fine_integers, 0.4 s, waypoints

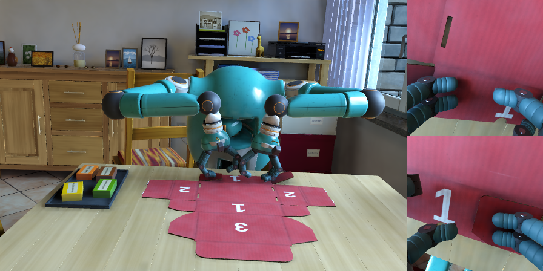R 425 -51 13, -7 20 -98, 26 -94 -21, 38, tips 0 -28 130, 12 27 130, -12 27 130. L 450 57 12, 5 -20 -98, 26 -94 21, 38, tips 0 28 129, 12 -27 130, -12 -27 131. Base. Camera 1584 -83 422, -97 -2 -24, -3 100 3
42484,-5147,1333,-29034,-3987,554,3766,0,-2813,12989,1152,2652,12953,-1152,2674,13037,44975,5659,1151,29069,3871,353,3796,0,2846,12947,1152,-2666,13047,-1151,-2653,13065,0,0,0

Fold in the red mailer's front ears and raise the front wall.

42460,-5316,2315,-29050,-3858,559,2819,0,-2364,12940,1152,2218,13050,-1151,2217,13073,44966,5885,2261,29079,3800,354,2700,0,2296,12947,1152,-2216,13047,-1152,-2203,13065,-1,-1,-2
